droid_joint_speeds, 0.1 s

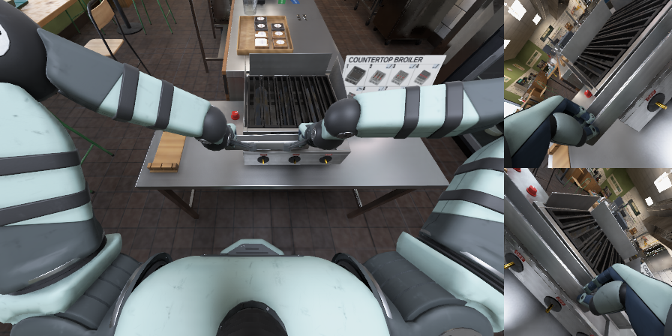R joints 129 35 55 128 64 21 -2, 477 -168 925, 4 -4 -100, 100 -2 4, 0, tips 13 36 103, 14 44 105, 5 38 53, -8 37 47. L joints 138 8 45 123 47 15 17, 478 66 922, 5 -3 -100, -100 -1 -5, 0, tips 12 -35 104, 19 -44 105, 5 -45 105, -8 -37 47. Torso joints 671. Base. Head 0 60. Camera 121 -1 1386, 49 0 -87, 0 -100 0

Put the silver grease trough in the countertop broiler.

[0.15, 0.77, -0.28, -0.06, -0.23, 0.01, -0.91, 1.00, 0.000, 0.000, 0.000, 0.000, 0.000, 0.000, 0.000, 0.000, 0.000, 0.000, 0.000, 0.000, -0.15, -0.57, 0.25, -0.52, 0.11, -0.26, 0.28, 1.00, 0.000, 0.000, 0.000, 0.000, 0.000, 0.000, 0.000, 0.000, 0.000, 0.000, 0.000, 0.000, 0.000, 0.000, 0.000, 0.00, 0.00, 0.00]
